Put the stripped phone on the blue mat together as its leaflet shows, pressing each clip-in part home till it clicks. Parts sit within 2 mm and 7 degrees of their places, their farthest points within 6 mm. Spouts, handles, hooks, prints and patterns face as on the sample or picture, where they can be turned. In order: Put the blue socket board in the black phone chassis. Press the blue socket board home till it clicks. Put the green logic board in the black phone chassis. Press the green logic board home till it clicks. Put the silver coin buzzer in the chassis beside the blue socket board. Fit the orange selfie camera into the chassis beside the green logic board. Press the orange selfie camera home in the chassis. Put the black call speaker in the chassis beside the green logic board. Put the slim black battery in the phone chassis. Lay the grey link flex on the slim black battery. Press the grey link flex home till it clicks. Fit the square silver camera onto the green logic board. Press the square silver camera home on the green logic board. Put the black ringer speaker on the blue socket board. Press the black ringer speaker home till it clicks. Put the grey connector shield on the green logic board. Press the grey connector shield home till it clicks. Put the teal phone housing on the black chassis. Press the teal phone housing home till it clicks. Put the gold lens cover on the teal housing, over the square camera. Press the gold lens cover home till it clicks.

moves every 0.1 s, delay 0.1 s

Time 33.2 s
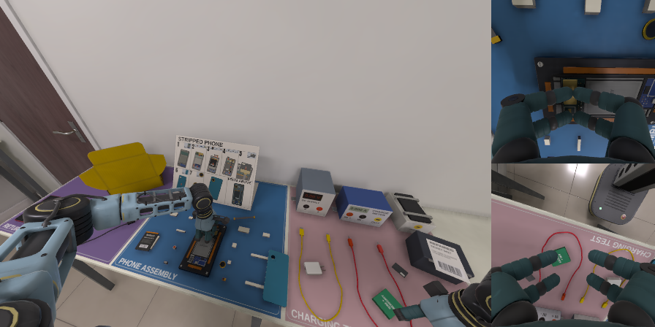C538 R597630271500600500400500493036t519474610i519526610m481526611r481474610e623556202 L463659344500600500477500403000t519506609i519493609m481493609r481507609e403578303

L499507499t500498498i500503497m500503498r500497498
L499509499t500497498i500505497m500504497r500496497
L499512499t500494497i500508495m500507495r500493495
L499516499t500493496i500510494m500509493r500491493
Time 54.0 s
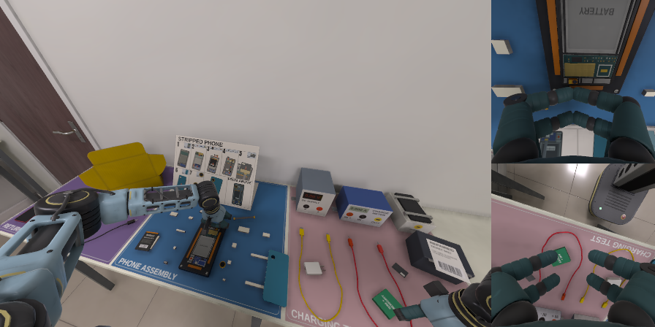C538 R597629271500600500400500493036t519474610i519526610m481526611r481474610e623556202 L470654353504599517403500522000t519506608i519494608m481494608r481506608e405575306

L458481468t500510501
L445489458
L435495450t500502500
L432498447500499500500i500499500r500501500
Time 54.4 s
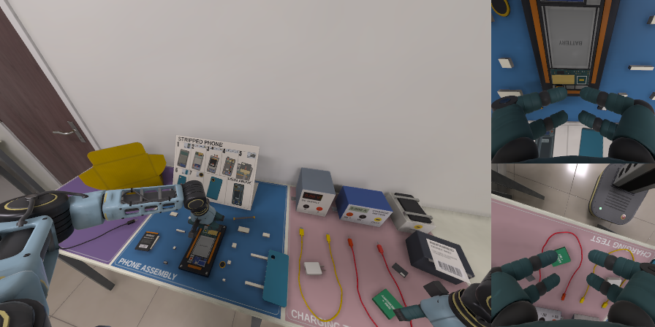C538 R597629271500600500400500493036t519474610i519526610m481526611r481474610e623556202 L458648344504598518403500523016t519516609i519484609m481484609r481516609e391570294

L431500446
L435501448t500499500i500501500m500501500r500499500
L446505456
L460509467
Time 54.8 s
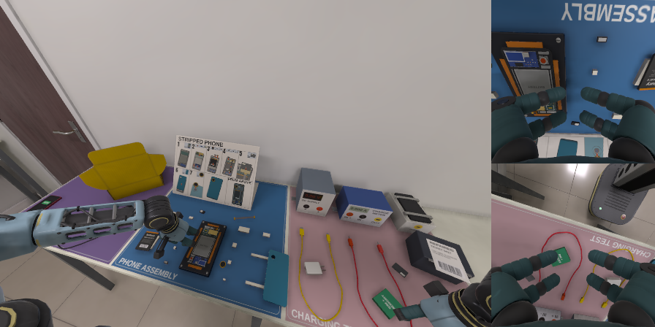C538 R597629272500600500400500493036t519474610i519526610m481526611r481474610e623556202 L437648328504598518402500522016t519516609i519484609m481484609r481516609e379561275

L475513480499500500500
L487514489
L495511496
hold
